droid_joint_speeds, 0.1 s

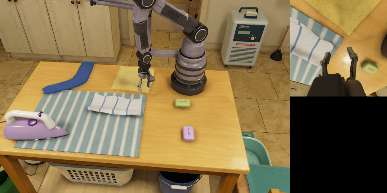R joints 58 46 139 0 -6 76, 149 -238 85, 0 0 -100, -72 70 0, 50. Camera 1193 -132 985, -73 -7 -68, -9 100 0

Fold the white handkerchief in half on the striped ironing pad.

[0.10, 0.05, -0.74, 0.01, 0.69, 0.68, 0.63]
